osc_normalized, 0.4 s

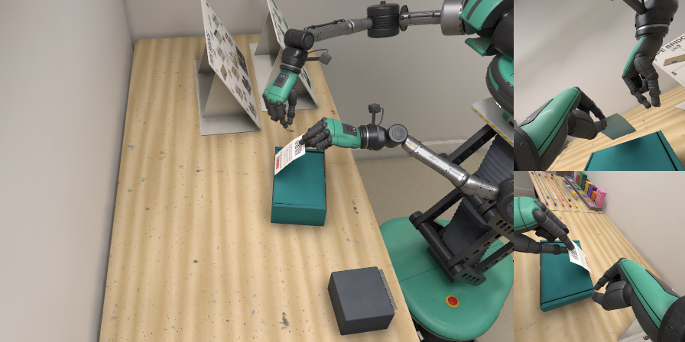R 607 -254 156, -12 22 -97, 91 41 -2, 0, tips 15 37 125, 16 56 126, 6 44 74, -10 41 66, -21 39 60. L 609 -140 179, 71 -33 -63, -62 15 -77, 0, tips 16 -40 124, 17 -51 125, 6 -45 65, -10 -41 58, -22 -41 53. Base. Camera 1058 620 1001, -26 -63 -73, -93 37 2

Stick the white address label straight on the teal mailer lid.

[0.000, 0.000, 0.000, 0.000, 0.000, 0.000, 1.00, 0.000, 0.000, 0.000, 0.000, 0.000, 0.000, 0.000, 0.000, 0.000, 0.000, 0.000, 0.000, 0.000, 0.000, 0.000, -0.074, 0.021, -0.160, -0.034, -0.038, 0.017, 1.00, 0.000, 0.000, 0.000, 0.000, 0.000, 0.000, 0.000, 0.000, 0.000, 0.000, 0.000, 0.000, 0.000, 0.000, 0.000, 0.000, 0.000, 0.000]
